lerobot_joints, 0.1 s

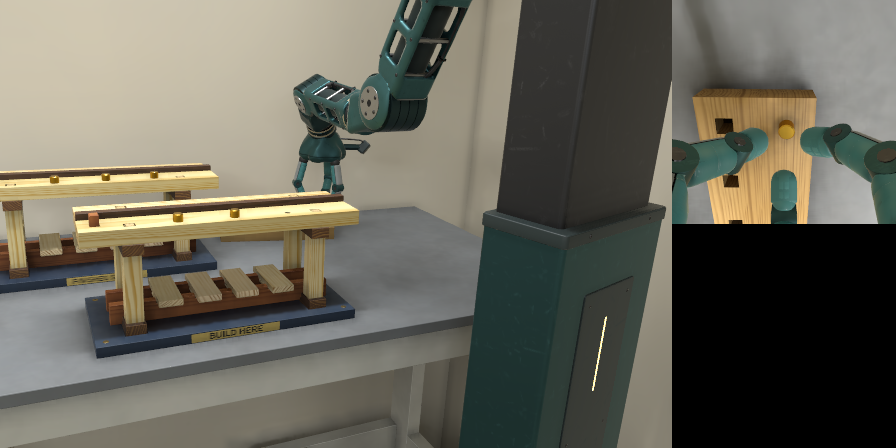R joints 10 22 73 -30 -68 -128, 534 -129 76, 0 0 -100, -55 84 0, 26, tips 0 -21 152, 19 11 153, -18 11 152. Torso joints 812. Base. Camera -501 714 425, 73 -63 -28, -64 -77 5
{"j1.pos": 9.6, "j2.pos": 21.5, "j3.pos": 72.9, "j4.pos": -30.5, "j5.pos": -67.8, "j6.pos": -128.0, "grip.pos": 18, "thumb_x.pos": 0.0, "thumb_y.pos": -21.3, "thumb_z.pos": 152.3, "index_x.pos": 18.8, "index_y.pos": 10.9, "index_z.pos": 152.7, "middle_x.pos": -18.5, "middle_y.pos": 10.7, "middle_z.pos": 152.1, "t1.pos": 812.2, "forward.pos": 0.0, "left.pos": 0.0, "turn_left.pos": 0.0}

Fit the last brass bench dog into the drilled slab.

{"j1.pos": 9.5, "j2.pos": 21.6, "j3.pos": 70.8, "j4.pos": -30.9, "j5.pos": -66.1, "j6.pos": -126.8, "grip.pos": 18, "thumb_x.pos": 0.0, "thumb_y.pos": -21.3, "thumb_z.pos": 152.3, "index_x.pos": 18.8, "index_y.pos": 11.1, "index_z.pos": 152.6, "middle_x.pos": -18.4, "middle_y.pos": 10.9, "middle_z.pos": 152.1, "t1.pos": 812.2, "forward.pos": -0.1, "left.pos": 0.0, "turn_left.pos": 0.0}
